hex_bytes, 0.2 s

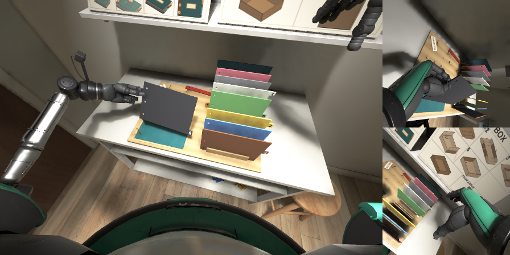R 277 113 303, 0 100 0, 2 0 100, 96, tips 15 -12 123, 21 106 124, 4 106 125, -13 107 122, -28 104 102. L -185 366 398, 97 11 -21, -11 -59 -80, 0, tips 15 -43 124, 23 -54 126, 6 -54 125, -10 -42 56, -22 -42 51. Base. Head 1 52. Camera 526, 0 83 55, 100 0 0

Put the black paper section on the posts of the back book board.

8008008008008008000008008008008008008008008008008008008008008008007837E17C97DC7E262BFFF800800800800800800800800800800800800800800800800800800800800
